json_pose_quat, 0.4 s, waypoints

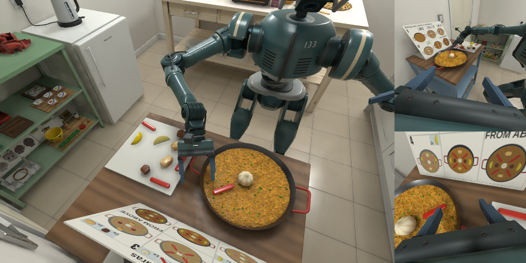R 653 -150 74, 64 35 -68, 46 -89 -1, 86. L 296 321 234, 47 -82 -31, -88 -42 -22, 110. Base. Camera 939 -23 664, -60 -27 -76, -40 92 -1
{"right": {"position": [0.653, -0.150, 0.074], "rotation": [0.100, -0.891, -0.218, -0.386], "gripper": 0.086}, "left": {"position": [0.296, 0.321, 0.234], "rotation": [0.234, 0.649, -0.484, 0.538], "gripper": 0.110}, "base": [0.000, 0.000, 0.000]}

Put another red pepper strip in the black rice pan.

{"right": {"position": [0.680, -0.261, 0.069], "rotation": [0.014, -0.958, -0.030, -0.285]}}
